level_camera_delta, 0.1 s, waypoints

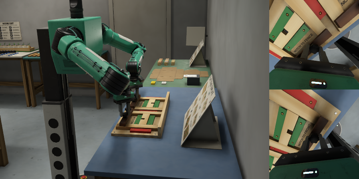R -77 600 1543, 1 100 -1, -87 0 -48, 34. L -25 599 1814, 0 100 0, -91 0 -41, 34. Base. Camera 681, -1 29 96, 100 3 0

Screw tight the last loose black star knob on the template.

R500500499502562500488 L499500500500561500489 B499499500
